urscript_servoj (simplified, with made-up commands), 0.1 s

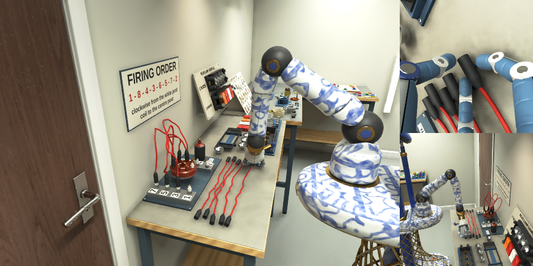R joints -2 48 -16 127 -104 29 -4, 420 -243 20, 11 -66 -74, -10 73 -67, 29, tips 0 -23 147, 19 11 146, -20 11 147. Torso joints 579. Base. Camera 271 894 623, 32 -87 -37, -94 -34 -3
servoj([-0.0275, 0.8406, -0.2751, 2.2140, -1.8128, 0.5106, -0.0645])
rq_move(203)
set_thumb([0.000, -0.023, 0.147])
set_index([0.019, 0.011, 0.146])
set_middle([-0.020, 0.011, 0.147])
set_torso([0.579])
set_base([0.000, 0.000, 0.0000])

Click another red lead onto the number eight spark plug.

servoj([-0.0284, 0.8453, -0.2751, 2.2117, -1.8115, 0.5124, -0.0656])
rq_move(202)
set_index([0.020, 0.012, 0.147])
set_middle([-0.020, 0.011, 0.146])
set_base([0.000, 0.000, 0.0004])
